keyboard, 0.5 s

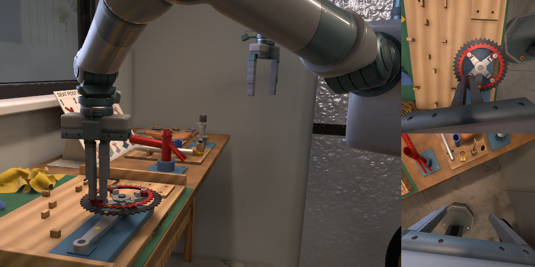R 225 70 1250, 0 100 0, 68 0 73, 128. L -204 262 688, 0 100 0, 100 0 -1, 10. Camera 1158, 1 18 98, 100 -4 0

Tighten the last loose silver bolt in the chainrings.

L> e57 x10
